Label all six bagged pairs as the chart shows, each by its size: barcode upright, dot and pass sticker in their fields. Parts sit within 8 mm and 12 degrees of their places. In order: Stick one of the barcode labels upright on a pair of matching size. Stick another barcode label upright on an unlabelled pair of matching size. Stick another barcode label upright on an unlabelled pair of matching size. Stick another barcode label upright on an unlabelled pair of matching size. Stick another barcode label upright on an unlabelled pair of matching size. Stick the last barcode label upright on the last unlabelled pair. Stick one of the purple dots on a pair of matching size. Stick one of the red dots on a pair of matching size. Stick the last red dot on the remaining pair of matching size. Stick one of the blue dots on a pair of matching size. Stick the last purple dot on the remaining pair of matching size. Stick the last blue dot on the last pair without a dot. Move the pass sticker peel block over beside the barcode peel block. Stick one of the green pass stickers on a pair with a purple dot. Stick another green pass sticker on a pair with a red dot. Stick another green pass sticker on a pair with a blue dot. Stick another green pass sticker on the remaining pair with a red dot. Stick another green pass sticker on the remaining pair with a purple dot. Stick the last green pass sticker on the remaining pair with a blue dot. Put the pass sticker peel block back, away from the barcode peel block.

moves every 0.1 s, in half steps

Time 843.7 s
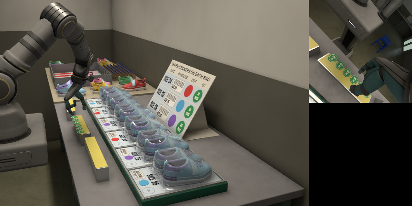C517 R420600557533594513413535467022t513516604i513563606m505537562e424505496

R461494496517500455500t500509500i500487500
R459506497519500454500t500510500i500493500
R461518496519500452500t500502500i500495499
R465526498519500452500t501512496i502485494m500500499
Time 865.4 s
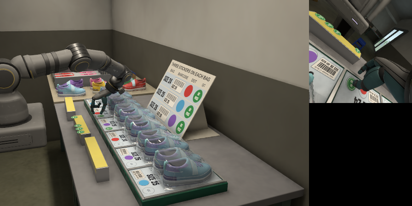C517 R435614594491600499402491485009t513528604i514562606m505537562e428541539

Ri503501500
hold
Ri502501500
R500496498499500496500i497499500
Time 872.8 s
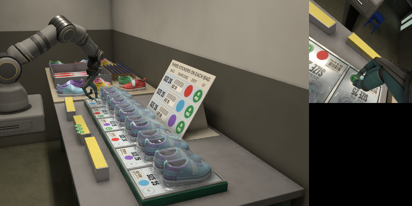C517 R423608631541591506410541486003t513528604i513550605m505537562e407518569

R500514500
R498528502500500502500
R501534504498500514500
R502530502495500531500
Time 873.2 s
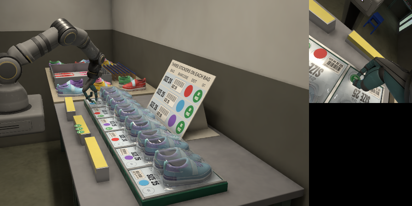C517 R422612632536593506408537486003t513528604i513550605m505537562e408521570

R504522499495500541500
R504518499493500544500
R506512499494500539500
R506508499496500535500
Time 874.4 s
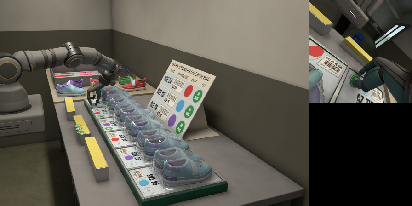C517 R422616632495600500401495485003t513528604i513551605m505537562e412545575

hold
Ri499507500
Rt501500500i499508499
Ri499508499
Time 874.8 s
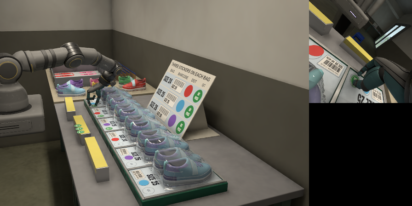C517 R422617632495600499401495485006t513528604i513557605m506537562e412546576

Ri499510499
Ri499505500
Ri499506501
Ri499504502
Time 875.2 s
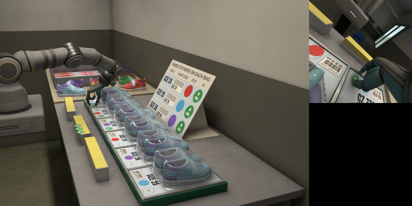C517 R422617632495600500401495485007t513529604i512560604m506537562e412546576

Ri499503502
Ri499504501
Ri500507501
Rt499500500i500510501
Ri500513501
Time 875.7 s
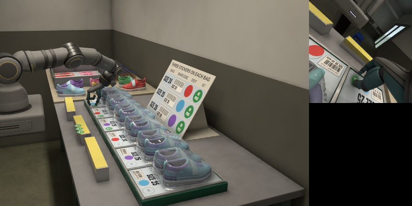C517 R422617632495600500401495485007t513528604i512560606m506537562e412546576

R498502498i500515500
hold
R494498499497498509500
R490494500497498517500i498514499
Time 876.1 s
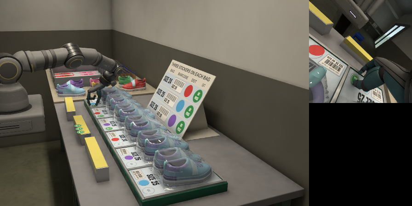C517 R422617632494600499401494485008t512528604i513562605m506537562e412547576

R490498500497498517500
R496502499499500508500i502496500
R498506498i505490500
R498502498
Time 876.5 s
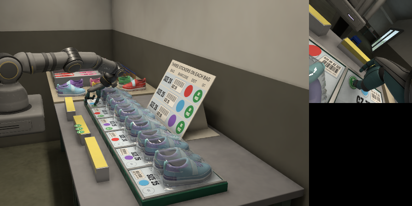C517 R421617632487599498402487485012t512528604i514569605m506537562e411551578

R495492505501500494500t501500500i503495500
R490484514500500490500
R483482533t501500500
R477488548501500496500
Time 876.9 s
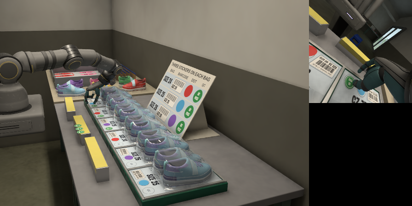C517 R419615635491600498402491485009t513528604i517564605m506537562e410548579

R481498546500500502500i501499500
R490504526501500504500
Rt499500500
Re484524511
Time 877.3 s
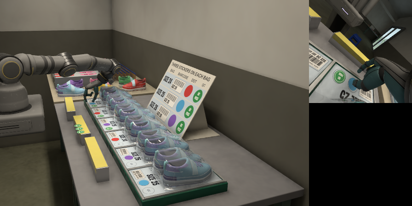C517 R417615641490599498402490485009t513528604i518563605m506537562e402558586

R500500498
hold
hold
R510496509502500488500e506482499
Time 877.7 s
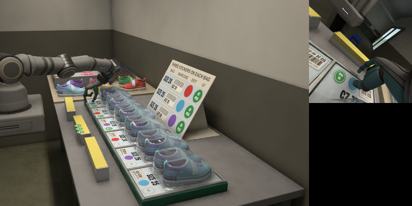C517 R417615641489599498402489484009t512528604i518563605m506537562e401559587

R519494517504500475500e513462496
R525494518506500465500
R528494512506500461500
R525500502505500469500
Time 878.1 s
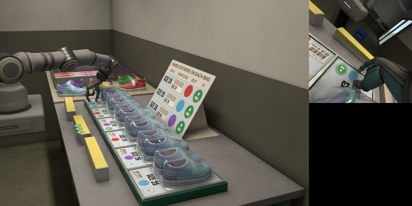C517 R421615644508600501402508484009t512528604i518563605m506537562e405550584

R520508499505500479500
R512514498
R506516499
R502510500502500498500
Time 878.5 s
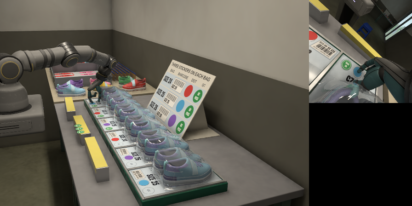C517 R424616644517599503403517485009t512528604i518563605m506537562e406546583

R502506500i500501500
R502490500501500494500i500502501
R500476498501502492500i500503501
R500474498i500503501
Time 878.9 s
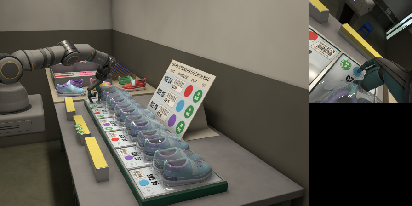C517 R424615644519598503403520485010t512528604i518564606m506537562e407543582

Ri500500501
R500492498i500499500
Ri500498499
hold
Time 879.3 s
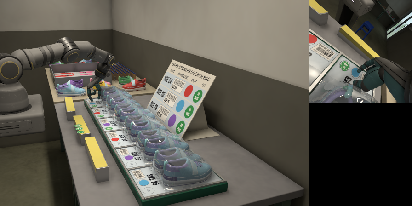C517 R423613644521598503403521485010t512528604i518564606m506537562e407541581

R498496498502498498500i495499499
R487482496502496488500i495494500
R472466492506494473500i496490500e489410480
R447458484508490460500i499489500
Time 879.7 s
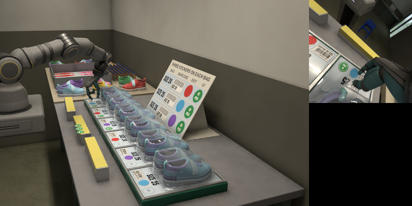C517 R422610644528596505405528484007t512528604i513558605m506537562e406534579

R421458474510488452500t500504499i500497499
R393462467511486445500t502515495i502489496m500500498
R378468459515486441500t500499500i500498500m500500501
R372478458516484439500t501506497i501489497m500500499
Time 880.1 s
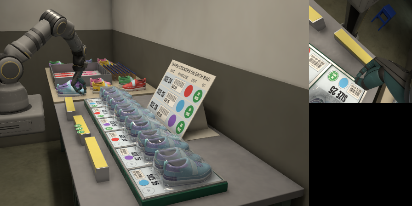C517 R406603640556581515421558480000t513536602i514548603m506537561e394510574

R378488459516484439500t502514493i503482492m500500497
R391496465517486445500t499494502i499504501m500500501
R410500470517488453500t500495502i499505502m500500501
R434506478514490463500t500496502i499504502m500500499
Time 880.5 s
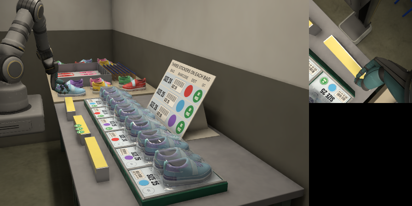C517 R387601634579555528449584482000t513532603i514548604m506537561e374499573

R455512485512492472500i499502501m500500501
R476512492507496483500t500497501
hold
hold
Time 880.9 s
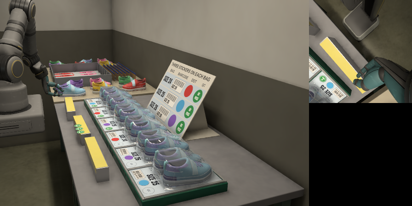C517 R381602633584542534461591485001t513530604i513550605m506536562e367499575

Ri500501500
R502498500500500500500
hold
B500495500
B500485500
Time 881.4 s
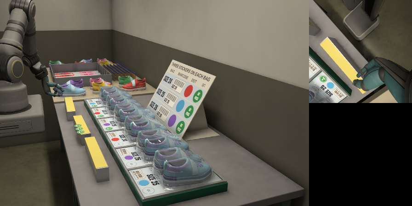C517 R381602632584542534461591485002t513529604i513550605m506537562e367499574

B500474500
R503498493 B500464500
B500456500
B500448500
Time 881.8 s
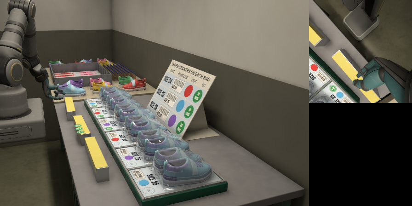C517 R387602616584542534461591485002t513529604i513550605m506537562e372499560

B501441500
B501436500
B500434501
B500433501
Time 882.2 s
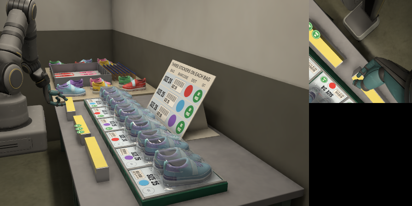C517 R397602590584542534461591485002t513529604i513550605m506537562e382499535

B500433500
B500435500
B500439500
B501445500
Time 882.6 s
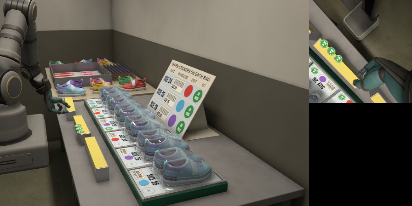C517 R407602564584542534461591485002t513529604i513550605m506537562e392499509

B501452500
B500460500
B500469500
B500480500
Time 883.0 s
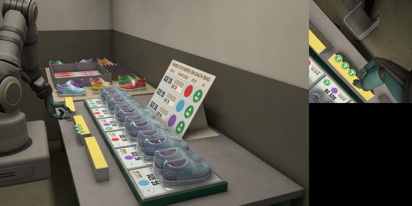C517 R413602549584542534461591485002t513529604i513550605m506537562e398499493

B500491500
hold
hold
hold
